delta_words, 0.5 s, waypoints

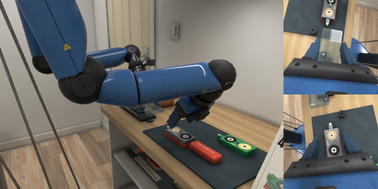R 117 291 641, -31 78 55, 87 0 49, 64. L 24 280 769, 31 78 -54, -87 1 -49, 56. Base. Camera 364, -1 30 95, 100 2 0

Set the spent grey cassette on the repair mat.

R right 1 down 35 away 1 tipnear 1 close 4 L right 0 tipaway 0 close 10
